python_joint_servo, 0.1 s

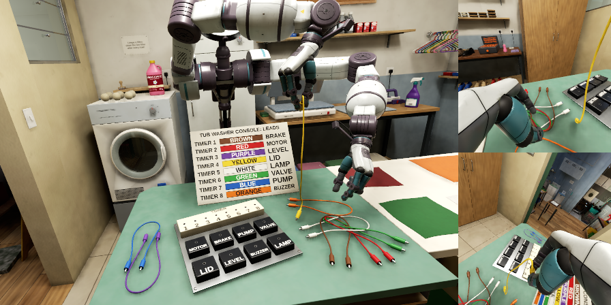R joints 136 -3 -107 72 101 -107 148, 718 162 401, 7 10 -99, 20 -98 -8, 0, tips 22 43 152, 26 69 156, 9 56 79. L joints 113 65 -117 99 85 -20 46, 753 303 98, 1 -49 -87, -100 1 -1, 19, tips 21 -30 153, 23 -86 155, 9 -54 93. Torso joints 510. Base. Camera 1442 -127 536, -93 8 -35, 11 99 -7
right.servo_j([2.378, -0.054, -1.872, 1.265, 1.763, -1.871, 2.581])
right.gripper.move(0.000)
right.move_thumb(0.022, 0.043, 0.152)
right.move_index(0.026, 0.069, 0.156)
right.move_middle(0.009, 0.056, 0.079)
left.servo_j([1.965, 1.127, -2.046, 1.727, 1.484, -0.344, 0.805])
left.gripper.move(0.019)
left.move_thumb(0.021, -0.030, 0.153)
left.move_index(0.023, -0.086, 0.155)
left.move_middle(0.009, -0.054, 0.093)
torso.move(0.510)
base.move(0.000, 0.000, 0.000)

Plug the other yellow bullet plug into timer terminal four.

right.servo_j([2.333, -0.073, -1.811, 1.193, 1.765, -1.963, 2.678])
right.move_thumb(0.026, 0.061, 0.146)
right.move_index(0.028, 0.049, 0.148)
left.servo_j([1.973, 1.132, -2.043, 1.733, 1.483, -0.349, 0.807])
left.move_thumb(0.022, -0.030, 0.153)
left.move_index(0.022, -0.085, 0.155)
torso.move(0.508)
